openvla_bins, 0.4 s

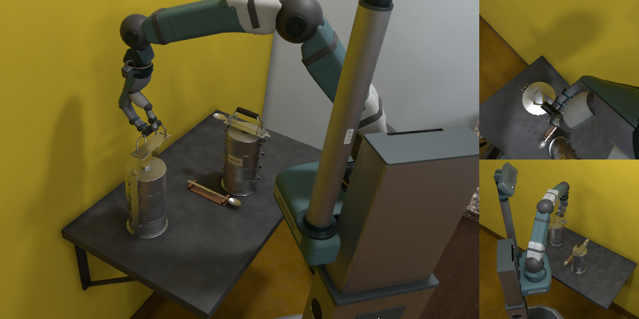R -224 -80 1154, 46 83 30, -77 21 60, 12, tips 16 29 124, 22 56 126, 4 57 126. Base. Camera 964, 9 -79 -60

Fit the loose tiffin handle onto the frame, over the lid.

127 132 124 130 117 120 0 128 128 128 128 128 128 129 128 127 128 128 128
